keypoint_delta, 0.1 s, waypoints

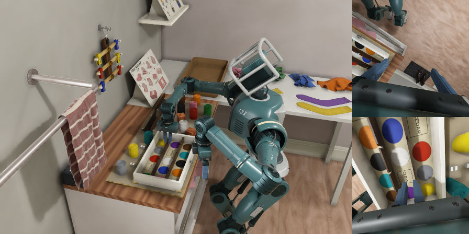R -40 1103 1472, 0 100 -1, -96 0 27, 15. L 114 919 1055, 1 100 1, 9 1 -100, 110. Base. Camera 1210, 0 54 84, 100 0 0

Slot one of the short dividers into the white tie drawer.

R468497574501500500501500500 L501500501497499499497501499 B500500500
